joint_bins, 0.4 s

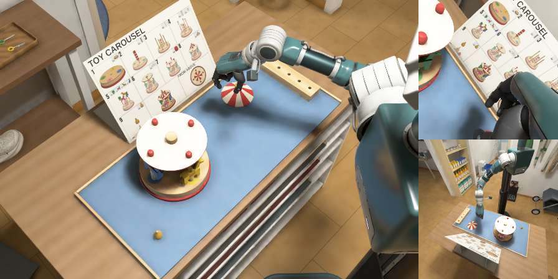R joints -34 34 45 113 46 -65 2, 317 -507 191, 0 0 -100, 94 -35 0, 22, tips 15 21 124, 15 72 125, 6 43 74, -10 40 66, -22 39 60. Torso joints 890. Base. Camera 392 365 1193, -1 -56 -83, -100 2 1

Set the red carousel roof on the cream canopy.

133 128 132 72 137 160 101 59 128 128 128 128 128 128 128 128 128 128 128 128 128 128 128 128 128 128 128
